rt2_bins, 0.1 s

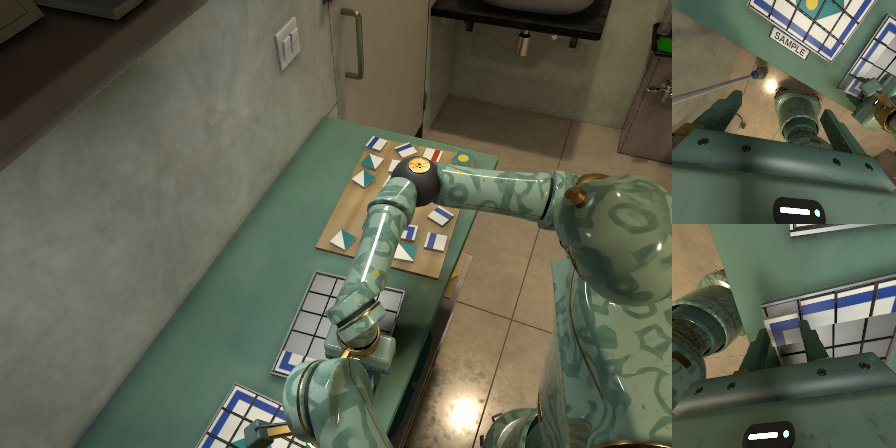R 489 34 896, -1 -1 -100, 99 -15 -1, 43. L 477 251 1087, 1 0 -100, 1 -100 0, 110. Base. Camera 390 454 1801, 17 -64 -75, -98 -18 -8

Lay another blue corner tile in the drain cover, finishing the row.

0 128 129 128 128 128 128 164 128 128 128 128 128 128 0 128 128 128
